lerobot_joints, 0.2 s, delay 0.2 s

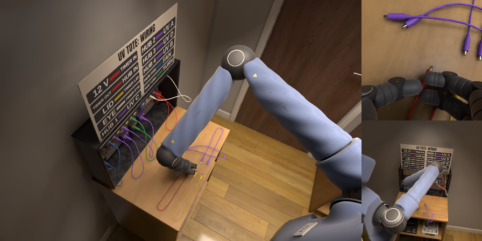R joints 102 7 -132 108 -71 -1 -29, 649 -96 8, 6 -38 -92, -82 -55 17, 0, tips 0 -11 157, 15 12 158, -15 8 159. Torso joints 781. Base. Camera 311 341 1132, 41 -45 -79, -68 -73 7
{"j1.pos": 101.8, "j2.pos": 7.0, "j3.pos": -132.3, "j4.pos": 108.1, "j5.pos": -70.6, "j6.pos": -1.5, "j7.pos": -28.9, "grip.pos": 0, "thumb_x.pos": 0.0, "thumb_y.pos": -11.4, "thumb_z.pos": 157.2, "index_x.pos": 15.2, "index_y.pos": 11.9, "index_z.pos": 158.2, "middle_x.pos": -15.2, "middle_y.pos": 8.3, "middle_z.pos": 158.8, "t1.pos": 781.0, "forward.pos": 0.0, "left.pos": 0.0, "turn_left.pos": 0.0}

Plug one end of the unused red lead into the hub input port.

{"j1.pos": 101.8, "j2.pos": 6.9, "j3.pos": -132.3, "j4.pos": 108.2, "j5.pos": -70.6, "j6.pos": -1.6, "j7.pos": -28.7, "grip.pos": 0, "thumb_x.pos": 0.0, "thumb_y.pos": -7.8, "thumb_z.pos": 156.4, "index_x.pos": 15.2, "index_y.pos": 8.8, "index_z.pos": 158.6, "middle_x.pos": -15.2, "middle_y.pos": 5.6, "middle_z.pos": 158.0, "t1.pos": 781.0, "forward.pos": 0.0, "left.pos": 0.0, "turn_left.pos": 0.0}
